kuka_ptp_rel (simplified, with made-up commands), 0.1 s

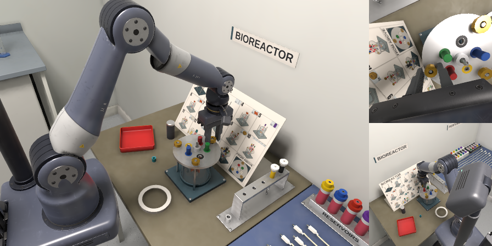R joints -6 40 82 0 59 90, 538 52 159, -1 0 -100, -99 -11 1, 32. Torso joints 577. Base. Camera 132 -557 772, 35 72 -60, 91 -42 2

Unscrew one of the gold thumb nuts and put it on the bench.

PTP_REL {A1 0.01, A2 -0.03, A3 0.13, A4 0.30, A5 -0.27, A6 11.32}
